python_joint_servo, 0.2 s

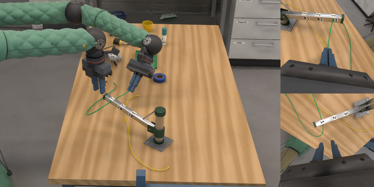R joints -48 141 49 97 120 -73 -10, 819 -249 1043, 5 4 -100, 80 -60 2, 25. L joints 90 17 -89 60 134 -82 99, 924 -77 937, -36 -60 -71, -86 52 0, 2. Torso joints 534. Camera 1072 -1642 1956, -6 83 -55, 100 8 2
right.servo_j([-0.841, 2.456, 0.858, 1.693, 2.086, -1.265, -0.178])
right.gripper.move(0.025)
left.servo_j([1.578, 0.297, -1.556, 1.051, 2.331, -1.429, 1.726])
left.gripper.move(0.002)
torso.move(0.534)

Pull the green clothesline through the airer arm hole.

right.servo_j([-0.814, 2.432, 0.861, 1.699, 2.093, -1.299, -0.192])
left.servo_j([1.606, 0.302, -1.606, 1.013, 2.288, -1.455, 1.691])
left.gripper.move(0.000)
